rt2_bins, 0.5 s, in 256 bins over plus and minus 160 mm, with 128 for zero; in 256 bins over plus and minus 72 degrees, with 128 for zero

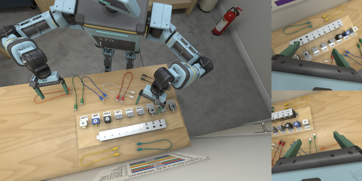R 501 -244 1092, 47 17 -86, 35 -94 0, 110. L 503 244 1094, 48 -17 -86, -34 -94 0, 110. Base. Camera 690 139 1847, -34 4 -94, -12 99 9

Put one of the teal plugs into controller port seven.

0 127 135 129 128 129 127 28 132 130 126 126 130 132 42 128 128 128
